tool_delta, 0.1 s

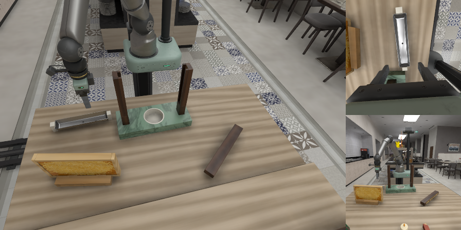R -316 586 553, -3 100 -2, -33 1 94, 80. Camera 747, 6 77 63, 100 -8 0

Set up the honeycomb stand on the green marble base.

R507500549500498500500
